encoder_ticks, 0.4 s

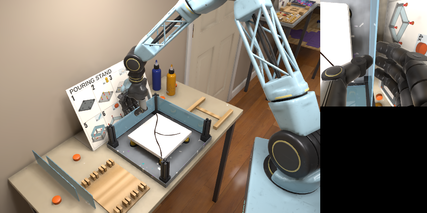R joints 41 38 28 107 -30 35 24, 695 -230 119, 12 -5 -99, 94 -33 12, 1, tips 0 -13 175, 30 11 177, 0 11 178, -30 11 177. Torso joints 551. Base. Camera 251 622 897, 27 -73 -62, -94 -35 0
2517,2478,2367,3263,1703,2450,2325,1,0,-13,175,30,11,177,0,11,178,-30,11,177,551,0,0,2048

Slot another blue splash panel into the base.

2518,2476,2368,3263,1704,2452,2323,16,0,-21,175,30,18,178,0,18,178,-30,17,178,551,0,0,2048
